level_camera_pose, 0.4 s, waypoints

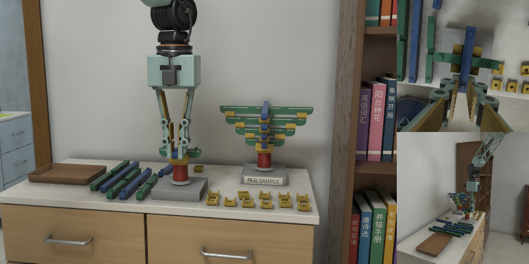R -59 244 1017, 0 100 0, 98 0 -19, 15. Camera 378, 0 19 98, 100 1 0
R485561504500600500598500481015

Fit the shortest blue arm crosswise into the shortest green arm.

R485562504500600500598500481026
